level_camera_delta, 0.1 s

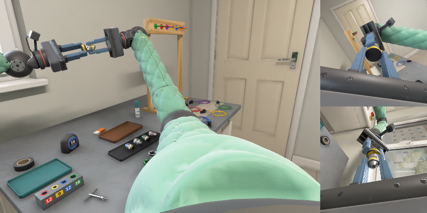R -266 7 783, -82 17 -54, -11 -98 -14, 23. L -295 13 762, 82 -18 54, 51 64 -57, 34. Camera 408, -1 31 95, 100 3 0

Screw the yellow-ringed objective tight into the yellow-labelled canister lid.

R500500500460508472494 L500500500543491529466
